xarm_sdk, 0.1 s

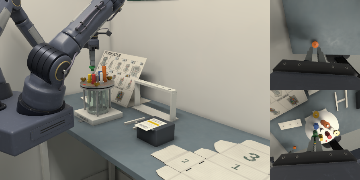R 505 -29 1033, 0 0 -100, -62 -78 0, 4. L 490 283 841, 0 0 -100, -40 -92 0, 16. Base. Camera -599 -899 1290, 84 47 -27, 49 -87 0
right.set_servo_cartesian([505.1, -28.7, 1033.1, 180.0, -0.2, -38.4])
right.set_gripper_position(34)
left.set_servo_cartesian([490.4, 283.3, 841.0, 179.8, 0.0, -23.7])
left.set_gripper_position(121)
base.move(0.0, 0.0, 0.0)

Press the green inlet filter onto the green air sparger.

right.set_servo_cartesian([505.1, -28.7, 1033.2, 180.0, -0.1, -38.4])
right.set_gripper_position(0)
left.set_servo_cartesian([490.6, 282.4, 841.2, 179.9, 0.0, -23.7])
base.move(0.1, 0.0, 0.0)
